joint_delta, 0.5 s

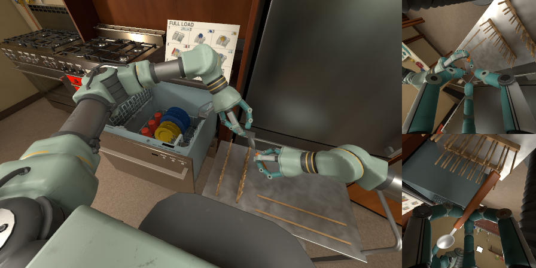R joints 72 52 -90 120 -109 41 67, 449 -65 438, 18 73 -66, -97 23 -2, 9, tips 0 -20 131, 5 5 132, -9 5 131. L joints 86 34 -79 97 139 -82 -22, 476 20 553, -17 -62 -77, 20 74 -64, 26, tips 0 21 147, 18 -10 146, -18 -11 146. Torso joints 362. Base. Head 20 48. Camera 100 26 920, 63 23 -74, 34 -94 0

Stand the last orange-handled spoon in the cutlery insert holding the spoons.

R490496507509470494547491t500508495i496491494m500498500 L499502500501500500499501t500500500i500500500m500500500 B500500500
